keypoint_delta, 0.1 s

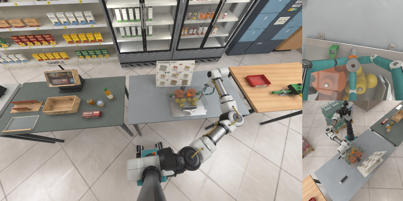R 544 876 572, 0 100 0, -28 0 -96, 23, tips 0 -17 198, 16 9 199, -16 10 199. Base. Camera 1013, -1 87 48, 100 1 0

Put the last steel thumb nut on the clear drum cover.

R499507500496500486505500514t500511497i482490493m517493494 B500500500
